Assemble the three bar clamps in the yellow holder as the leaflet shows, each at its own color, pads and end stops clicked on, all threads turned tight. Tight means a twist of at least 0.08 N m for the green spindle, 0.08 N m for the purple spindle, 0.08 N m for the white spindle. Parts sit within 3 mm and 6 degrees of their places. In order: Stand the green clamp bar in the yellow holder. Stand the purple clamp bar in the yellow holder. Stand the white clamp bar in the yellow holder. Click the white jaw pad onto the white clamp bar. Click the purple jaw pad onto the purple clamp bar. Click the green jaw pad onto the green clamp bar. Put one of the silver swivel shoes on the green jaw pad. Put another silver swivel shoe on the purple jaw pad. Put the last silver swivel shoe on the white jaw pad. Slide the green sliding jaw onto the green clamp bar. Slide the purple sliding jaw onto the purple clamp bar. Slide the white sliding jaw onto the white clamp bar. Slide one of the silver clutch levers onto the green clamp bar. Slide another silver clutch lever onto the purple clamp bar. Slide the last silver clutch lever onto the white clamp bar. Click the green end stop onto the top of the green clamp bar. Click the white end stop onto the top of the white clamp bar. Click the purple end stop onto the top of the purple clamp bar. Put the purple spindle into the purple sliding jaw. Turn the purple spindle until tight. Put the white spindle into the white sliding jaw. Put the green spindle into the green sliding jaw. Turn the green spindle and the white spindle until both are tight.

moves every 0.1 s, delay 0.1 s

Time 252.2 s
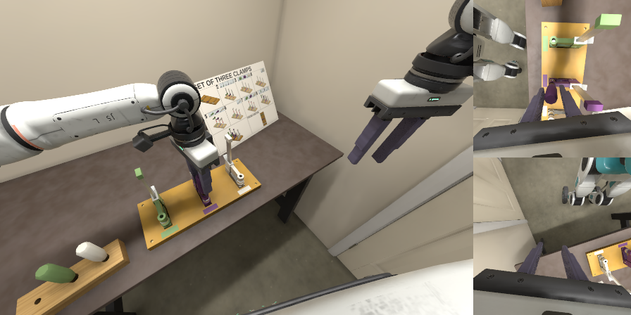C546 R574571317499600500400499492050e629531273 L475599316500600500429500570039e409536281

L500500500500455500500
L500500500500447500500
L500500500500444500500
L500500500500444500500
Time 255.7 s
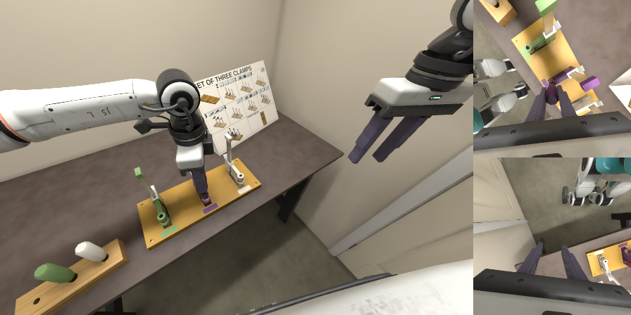C546 R574571317499600500400499491050e629530273 L475598316500600501484499599027e409530280

L500501500500546500500
L500501501500553500500e502498501
L500501501500555500500
L500501501500556500500
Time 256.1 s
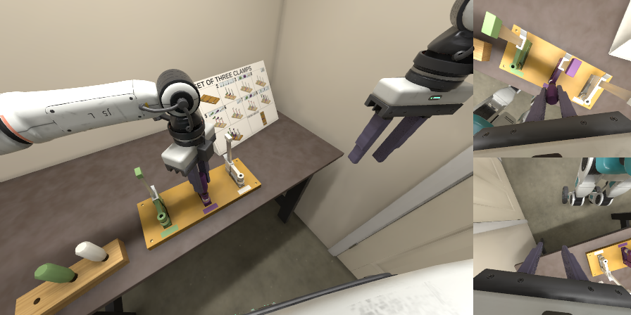C546 R574571317499600500400499491050e629530273 L475599316500600500548500588027e409531280

L500501500500557500500
L500501500500556500500
L500501500500556500500
L500501501500557500500
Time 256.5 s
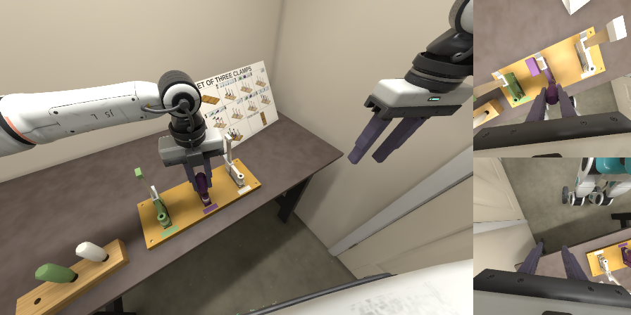C546 R574571317499600500400499491050e629531273 L475599316500600500595500531027e409532281

L500501501500556499500
L500501500500556499500
L500501500500557500500
L500501500500557500500
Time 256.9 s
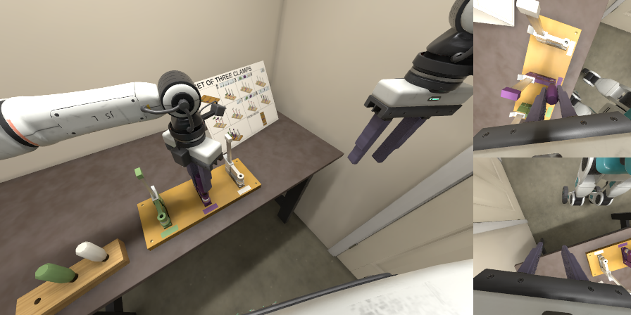C546 R574571317499600500400499491050e629531273 L475599316500600500586500448027e409533281

L500501500499556500500
L500501500499556500500
L500501500499556500500
L500501499499556500500
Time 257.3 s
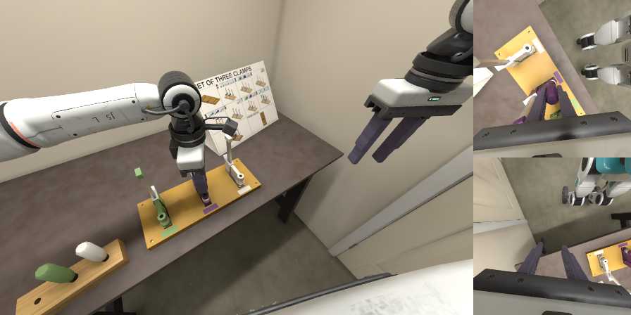C546 R574571317499600500400499491050e629531273 L475599316499600501505501400027e409534281

L500501499499557500500
L500501499499557499500
L500501500499556499500
L500502500499556500500
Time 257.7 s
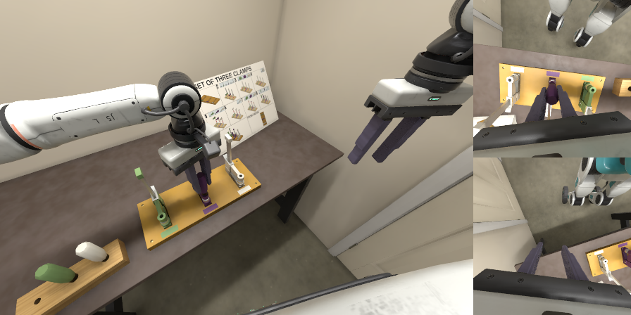C546 R574571317499600500400499491050e629531273 L475599316500600501427500432027e409535281

L500502500499556500500
L500501500499557500500
L500501500499557500500
L500501500499554500500
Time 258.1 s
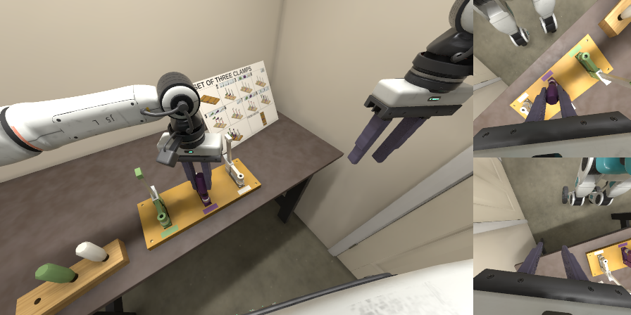C546 R574571317499600500400499491050e629531273 L475600316500600501401500512027e408536281

L500501500499543500500
L500501500500529501512
L500501500500515501500
L500501500499505500500
